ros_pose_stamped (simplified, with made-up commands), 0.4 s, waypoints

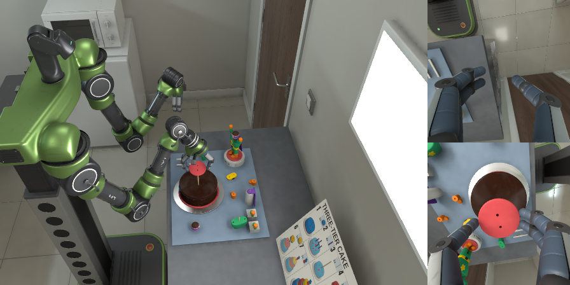R 455 38 188, 0 1 -100, -99 14 0, 68, tips 0 -43 146, 12 42 147, -12 42 147. L 388 477 154, 0 0 -100, 22 97 0, 45, tips 0 31 146, 12 -30 147, -12 -31 147. Base. Camera 435 -959 1370, 6 69 -72, 100 -9 0
right_pose: {position: {x: 0.4546, y: 0.0382, z: 0.1879}, orientation: {x: -0.657, y: 0.754, z: 0.003, w: 0.001}}
right_gripper: {position: 0.0680}
right_thumb: {thumb_x: 0.0000, thumb_y: -0.0429, thumb_z: 0.1456}
right_index: {index_x: 0.0115, index_y: 0.0421, index_z: 0.1467}
right_middle: {middle_x: -0.0115, middle_y: 0.0422, middle_z: 0.1467}
left_pose: {position: {x: 0.3877, y: 0.4767, z: 0.1541}, orientation: {x: -0.113, y: -0.994, z: 0.000, w: 0.001}}
left_gripper: {position: 0.0448}
left_thumb: {thumb_x: 0.0000, thumb_y: 0.0315, thumb_z: 0.1459}
left_index: {index_x: 0.0115, index_y: -0.0304, index_z: 0.1467}
left_middle: {middle_x: -0.0115, middle_y: -0.0305, middle_z: 0.1471}
base: {forward: 0.0000, left: 0.0000, turn_left: 0.000}

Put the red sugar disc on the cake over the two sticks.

right_pose: {position: {x: 0.4545, y: 0.0374, z: 0.1547}, orientation: {x: -0.657, y: 0.754, z: 0.000, w: 0.003}}
right_gripper: {position: 0.0642}
right_thumb: {thumb_x: 0.0000, thumb_y: -0.0411, thumb_z: 0.1455}
right_index: {index_x: 0.0115, index_y: 0.0402, index_z: 0.1467}
right_middle: {middle_x: -0.0115, middle_y: 0.0402, middle_z: 0.1467}
left_pose: {position: {x: 0.3877, y: 0.4766, z: 0.1541}, orientation: {x: -0.113, y: -0.994, z: 0.000, w: 0.001}}
left_gripper: {position: 0.0451}
left_index: {index_x: 0.0115, index_y: -0.0309, index_z: 0.1467}
left_middle: {middle_x: -0.0115, middle_y: -0.0310, middle_z: 0.1468}
base: {forward: 0.0002, left: 0.0001, turn_left: 0.000}
